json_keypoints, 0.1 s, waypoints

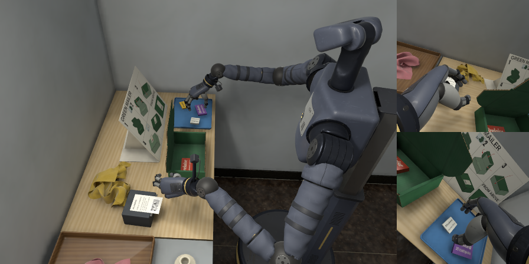R 593 -318 913, -1 0 -100, 91 41 -1, 66, tips 15 6 124, 24 88 125, 7 88 126, -10 40 66, -21 39 59. L 584 212 996, 42 -69 -59, -85 -52 0, 30, tips 15 -25 124, 23 -69 125, 7 -69 125, -10 -41 66, -21 -39 59. Base. Camera 296 906 1949, 17 -70 -69, -97 -24 1
{"right": {"points": [594.1, -318.6, 1032.6, 554.0, -336.0, 912.8, 632.7, -300.9, 912.4], "thumb": [15.2, 6.3, 124.3], "index": [24.0, 87.5, 125.5], "middle": [6.6, 87.5, 125.6], "ring": [-9.7, 40.0, 65.8], "little": [-21.5, 39.2, 59.2]}, "left": {"points": [532.9, 294.7, 1066.7, 562.4, 198.9, 996.2, 604.7, 224.8, 996.2], "thumb": [15.3, -24.8, 123.9], "index": [23.5, -69.4, 125.3], "middle": [6.6, -69.4, 125.2], "ring": [-9.6, -40.7, 66.1], "little": [-20.9, -38.8, 59.3]}, "base": [0.0, 0.0, 0.000]}

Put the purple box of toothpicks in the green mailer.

{"right": {"points": [593.8, -371.2, 1028.4, 553.9, -390.3, 908.7, 632.2, -351.9, 908.2], "thumb": [15.2, 5.7, 124.3], "index": [24.0, 87.7, 125.5], "middle": [6.6, 87.7, 125.6], "ring": [-9.8, 40.1, 65.0], "little": [-21.3, 39.1, 59.3]}, "left": {"points": [534.3, 295.3, 1068.0, 562.4, 199.9, 996.3, 605.3, 225.6, 996.4], "thumb": [15.4, -24.7, 123.9], "index": [23.5, -69.3, 125.3], "middle": [6.9, -69.4, 125.5], "ring": [-9.7, -40.8, 66.2], "little": [-20.9, -38.6, 59.3]}, "base": [0.0, 0.0, 0.001]}
